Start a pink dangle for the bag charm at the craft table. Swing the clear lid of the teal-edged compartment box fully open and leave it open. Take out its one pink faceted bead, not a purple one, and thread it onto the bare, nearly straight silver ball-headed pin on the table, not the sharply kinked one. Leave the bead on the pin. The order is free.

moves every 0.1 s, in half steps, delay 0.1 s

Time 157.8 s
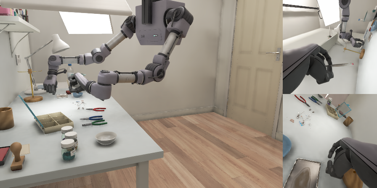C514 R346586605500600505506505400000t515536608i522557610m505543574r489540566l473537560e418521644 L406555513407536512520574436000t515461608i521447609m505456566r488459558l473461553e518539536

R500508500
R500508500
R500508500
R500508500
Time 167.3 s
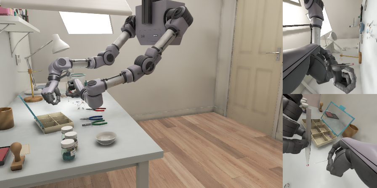C514 R381583528523597502465510407000t516542608i521549609m505544565r488542557l472539553e441523598 L397563528404520517500564423000t515461608i521447609m505456566r488459558l473461553e504528532

R504496501 L503496500499502504500
R504494501 L503496500499500504500
R506496502 L503498503499500504500
R506498502
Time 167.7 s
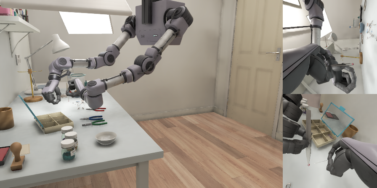C514 R382582529523597502465510407000t516542608i521549609m505544565r488542557l472539553e442524598 L397562528403517517497563422000t515461608i521447609m505456566r488459558l473461553e504528532

R504498501 L501498498497502503500t502496499
R504498501
L500500500500500500500
hold
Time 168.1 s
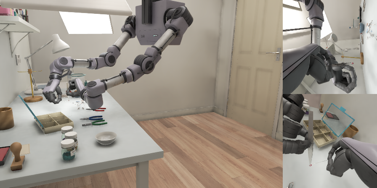C514 R384582529523597502465510407000t516542608i521549609m505544565r488542557l472539553e443525598 L398562528403516518495562422000t516461608i521447610m505456566r488459558l473461553e504527531

hold
hold
hold
R500500503
R502498504
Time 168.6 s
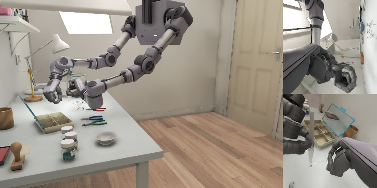C514 R384582529523597502465510407000t516542608i521549609m505544565r488542557l472539553e443525598 L398562529403516518496562422000t516461608i521447610m505456566r488459558l473461553e504527531

R503498505
R505500504
R503500503
R502498501
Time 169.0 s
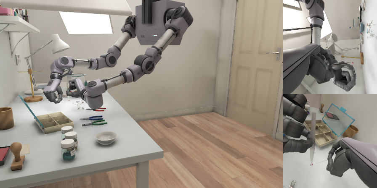C514 R384581530523597502465510407000t516542608i521549609m505544565r488542557l472539553e444527599 L398562529403516518496562422000t516461608i521447610m505456566r488459558l473461553e504527531

R502498501
hold
hold
hold
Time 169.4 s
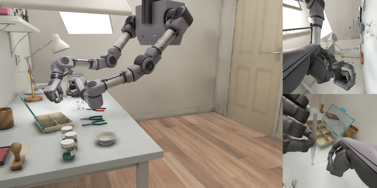C514 R385581530523597502465510407000t516542608i521549609m505544565r488542557l472539553e445527599 L398562529403516518496562422000t516461608i521447610m505456566r488459558l473461553e504527531

R501500498
hold
R502500501
R502500501
hold
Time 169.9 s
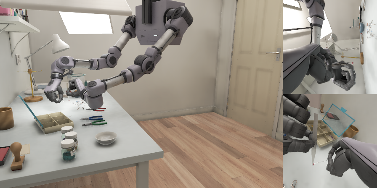C514 R385581530523597502465510407000t516542608i521549609m505544565r488542557l472539553e445527599 L398562529403516518496562422000t516461608i521447610m505456566r488459558l473461553e504527531

hold
R500500500
hold
hold
hold
hold
R499500502
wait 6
R502500501
Lt500497498
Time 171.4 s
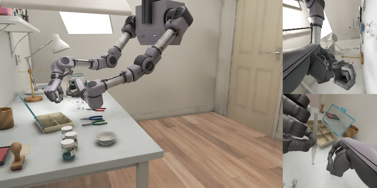C514 R385581530523597502465510407000t516542608i521549609m505544565r488542557l472539553e445527600 L398562529403516518496562422000t516461608i521447610m505456566r488459558l473461553e504527531

R503500500
hold
hold
hold
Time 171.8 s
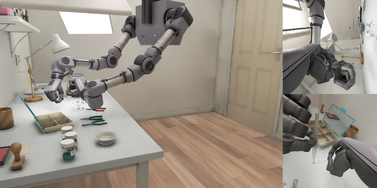C514 R385581530523597502465510407000t516542608i521549609m505544565r488542557l472539553e445528600 L398562529403516518496562422000t515461608i521447610m505456566r488459558l473461553e504527531

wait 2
R498500499
R497500497
R497500497
R497500497
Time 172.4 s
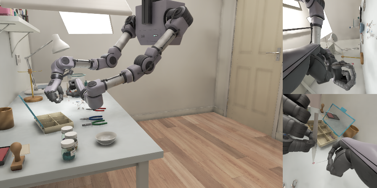C514 R385581530523597502465510407000t516542608i521549609m505544565r488542557l472539553e445527599 L398562529403516518496562422000t515461608i521447610m505456566r488459558l473461553e504527531

R500502497
hold
R501500498
hold
hold
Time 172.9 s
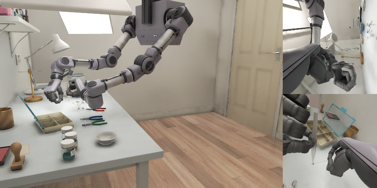C514 R385581530523597502465510407000t516542608i521549609m505544565r488542557l472539553e445527599 L398562529403516518496562422000t515461608i521447610m505456566r488459558l473461553e504527531

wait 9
R501500498
hold
hold
hold
hold
R502498501
hold
hold
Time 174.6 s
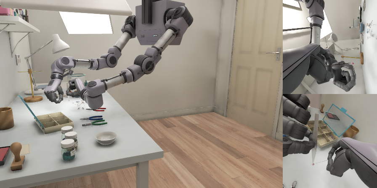C514 R385581530523597502465510407000t516542608i521549609m505544565r488542557l472539553e445527599 L398562529403516518496562422000t515461608i521447610m505456566r488459558l473461553e504527531

hold
hold
hold
R502500501
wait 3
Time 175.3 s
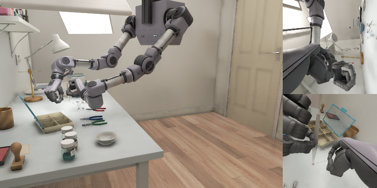C514 R385581530523597502465510407000t516542608i521549609m505544565r488542557l472539553e445527599 L398562529403516518496562422000t515461608i521447610m505456566r488459558l473461553e504527531

hold
hold
hold
R500502500
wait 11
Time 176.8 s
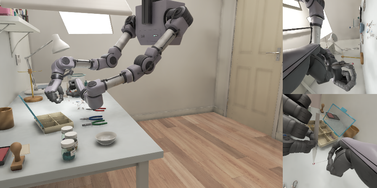C514 R385581530523597502465510407000t516542608i521549609m505544565r488542557l472539553e445527599 L398562529403516518496562422000t515461608i521447610m505456566r488459558l473461553e504527531

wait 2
R502500501
hold
R503500500
hold
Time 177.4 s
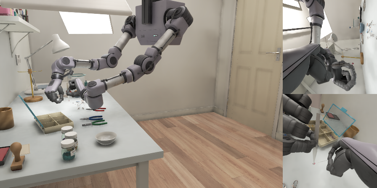C514 R386581530523597502465510407000t516542608i521549609m505544565r488542557l472539553e446528599 L398562529403516518496562422000t515461608i521447610m505456566r488459558l473461553e504527531

R502500501
R502500501
hold
hold
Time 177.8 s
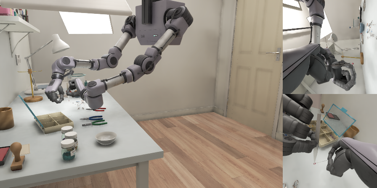C514 R386581530523597502465510407000t516542608i521549609m505544565r488542557l472539553e446528599 L398562529403516518496562422000t515461608i521447610m505456566r488459558l473461553e504527531

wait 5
R502500501
hold
R503500500
R503500500
hold
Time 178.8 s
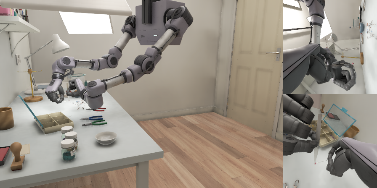C514 R386581530523597502465510407000t516542608i521549609m505544565r488542557l472539553e446528600 L398562529403516518496562422000t515461608i521447610m505456566r488459558l473461553e504527531

R502500501
R502498501
hold
R502500501
